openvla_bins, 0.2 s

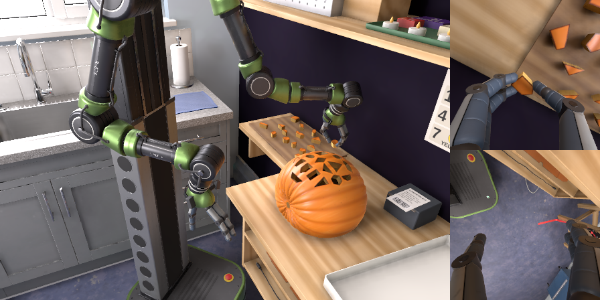R -43 235 989, 25 91 33, 78 1 -63, 126, tips 0 -75 146, 12 74 147, -12 74 147. L 457 -37 1404, 18 83 53, -74 -24 63, 23, tips 0 20 145, 12 -20 146, -12 -19 146. Base. Camera 778, -1 -86 -52

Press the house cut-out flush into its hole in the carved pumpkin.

128 128 128 128 128 128 255 128 128 128 128 128 128 128 128 128 124 129 101 114 117 88 16 128 128 128 128 128 128 128 128 128 128 128 128
